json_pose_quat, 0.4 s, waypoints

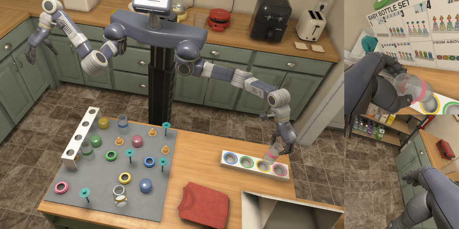R 400 -413 405, 0 0 -100, 91 -42 0, 96, tips 15 -12 123, 21 106 124, 4 106 125, -13 107 122, -28 104 102. L 360 746 239, 0 -1 -100, -62 -78 0, 37, tips 15 -21 124, 24 -72 125, 6 -72 125, -10 -42 56, -22 -41 51. Base. Camera 1143 461 1113, -66 -19 -73, -34 94 7
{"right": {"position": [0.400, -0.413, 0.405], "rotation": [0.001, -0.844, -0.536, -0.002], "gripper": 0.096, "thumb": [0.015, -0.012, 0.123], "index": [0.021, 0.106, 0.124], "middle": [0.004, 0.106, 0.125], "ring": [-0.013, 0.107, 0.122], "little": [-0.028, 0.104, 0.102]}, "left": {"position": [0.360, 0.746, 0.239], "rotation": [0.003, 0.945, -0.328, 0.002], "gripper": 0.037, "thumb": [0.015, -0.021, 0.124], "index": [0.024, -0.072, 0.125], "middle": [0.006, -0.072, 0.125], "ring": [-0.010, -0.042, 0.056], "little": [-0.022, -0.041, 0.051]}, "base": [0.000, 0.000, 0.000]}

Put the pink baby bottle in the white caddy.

{"left": {"position": [0.327, 0.823, 0.198], "rotation": [0.000, 0.961, -0.278, -0.001], "gripper": 0.022, "thumb": [0.017, -0.045, 0.117], "index": [0.022, -0.059, 0.122], "middle": [0.005, -0.060, 0.121], "ring": [-0.011, -0.042, 0.056]}}
